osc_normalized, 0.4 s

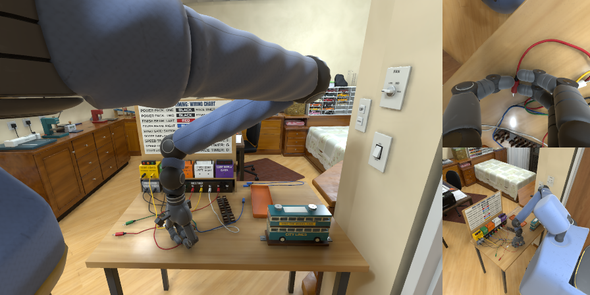R 479 -305 6, 4 -5 -100, 73 68 -1, 4, tips 0 -15 159, 15 10 160, -15 12 161. Base. Camera -122 -425 556, 95 -4 -31, -5 -100 -2

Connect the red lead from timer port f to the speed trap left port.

[0.017, -0.013, 0.209, 0.002, 0.001, 0.028, 1.00, 0.000, 0.007, 0.000, 0.000, -0.014, -0.004, 0.000, -0.009, -0.005, 0.000, 0.000, 0.000]
